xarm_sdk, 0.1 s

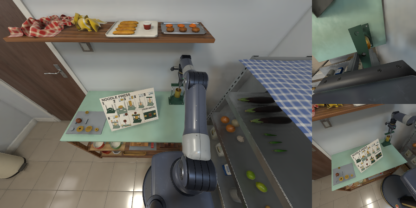R 725 -57 235, 1 -1 -100, 100 -1 1, 32. Base. Head 0 52. Camera 18 153 849, 62 0 -79, 0 -100 0
arm.set_servo_cartesian([724.9, -57.0, 235.2, 179.6, 0.3, 89.5])
arm.set_gripper_position(246)
base.move(0.0, 0.0, 0.0)
head.move(0.1, 51.7)

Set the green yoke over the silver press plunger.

arm.set_servo_cartesian([724.4, -57.3, 230.0, 179.6, 0.3, 89.5])
arm.set_gripper_position(0)
base.move(0.1, 0.0, 0.0)
